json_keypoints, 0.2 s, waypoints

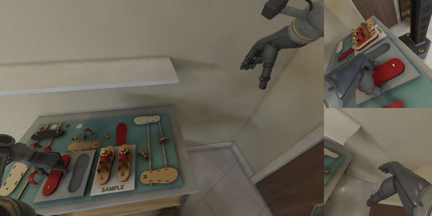R 483 -255 481, 0 0 -100, 100 0 0, 96, tips 15 -12 123, 21 106 124, 4 106 125, -13 107 122, -28 104 102. L 314 512 40, -12 0 -99, -19 98 3, 42, tips 15 -8 118, 15 -86 119, 6 -43 73, -10 -42 64, -21 -39 59. Base. Camera 116 5 669, 73 4 -68, 5 -100 0
{"right": {"points": [483.7, -255.1, 600.7, 425.4, -255.0, 480.8, 541.4, -255.1, 480.6], "thumb": [14.9, -12.0, 123.1], "index": [21.1, 105.6, 124.2], "middle": [3.9, 106.3, 125.3], "ring": [-12.6, 106.7, 121.6], "little": [-28.2, 104.3, 102.2]}, "left": {"points": [328.2, 511.0, 159.5, 307.9, 541.8, 41.2, 319.9, 481.4, 39.5], "thumb": [15.4, -7.9, 117.7], "index": [14.9, -85.6, 118.8], "middle": [6.2, -43.3, 73.5], "ring": [-9.8, -41.6, 64.0], "little": [-21.0, -38.9, 58.6]}, "base": [0.0, 0.0, 0.000]}

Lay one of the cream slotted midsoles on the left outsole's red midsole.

{"right": {"points": [483.6, -255.1, 600.6, 425.5, -255.0, 480.7, 541.5, -255.0, 480.6]}, "left": {"points": [328.3, 510.3, 164.8, 308.2, 541.7, 46.6, 320.6, 481.0, 44.6], "thumb": [15.3, -7.3, 118.2], "index": [14.9, -85.6, 118.9], "middle": [6.2, -43.3, 73.9], "ring": [-9.8, -41.2, 65.0], "little": [-21.0, -39.0, 59.5]}, "base": [0.0, -0.1, 0.000]}
